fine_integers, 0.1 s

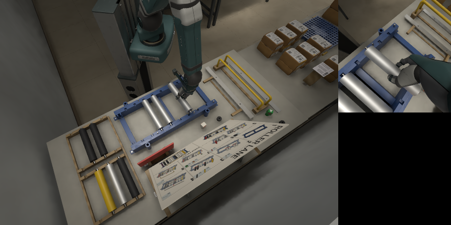R 236 -242 115, -54 -30 -79, 53 60 -60, 4, tips 24 50 121, 21 96 125, 6 41 66. Base. Camera 295 -705 902, -10 43 -90, 98 18 -3
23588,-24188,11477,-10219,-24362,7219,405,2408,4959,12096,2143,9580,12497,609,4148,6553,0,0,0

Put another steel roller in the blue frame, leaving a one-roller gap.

23277,-23960,10628,-10326,-24297,7160,0,2538,6438,11294,2091,7734,12562,612,4149,6539,4,0,-2
